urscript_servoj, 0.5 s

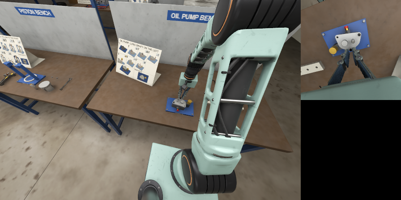R joints -14 28 -13 113 9 40 -2, 474 29 98, 0 0 -100, 3 100 0, 14. Torso joints 395. Base. Camera -9 151 671, 56 13 -82, 22 -98 0
servoj([-0.2499, 0.4839, -0.2192, 1.9723, 0.1515, 0.7007, -0.0344])
rq_move(230)
set_torso([0.395])
set_base([0.000, 0.000, 0.0000])

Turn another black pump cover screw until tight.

servoj([-0.0080, 0.4762, 0.0725, 1.9710, -0.0576, 0.6971, -1.0252])
